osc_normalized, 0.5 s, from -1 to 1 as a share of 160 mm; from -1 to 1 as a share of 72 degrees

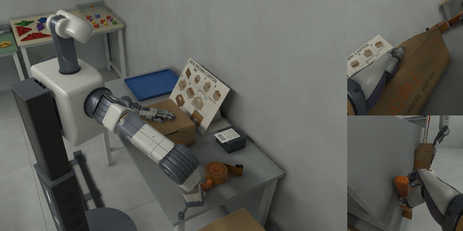R 343 -434 28, 74 -6 -67, 8 100 0, 37, tips 15 21 124, 23 73 126, 6 73 125, -10 40 66, -21 39 60. L 474 -3 66, 26 -37 -89, -59 67 -45, 29, tips 54 -105 74, 27 -144 95, 5 -153 100, -18 -146 97, -40 -124 84. Base. Camera -411 -1052 1154, 56 58 -59, 73 -69 0

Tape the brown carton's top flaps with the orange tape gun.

[0.000, 0.000, 0.000, 0.000, 0.000, 0.000, 0.58, -0.001, 0.036, -0.003, 0.000, -0.058, -0.002, 0.006, -0.058, 0.001, 0.000, 0.000, 0.000, 0.000, 0.000, 0.000, 0.000, 0.000, 0.000, 0.000, 0.000, 0.000, 0.41, 0.016, 0.010, 0.006, 0.000, 0.009, 0.021, 0.000, -0.010, 0.006, -0.001, 0.008, 0.001, -0.001, 0.006, 0.002, 0.000, 0.000, 0.000]
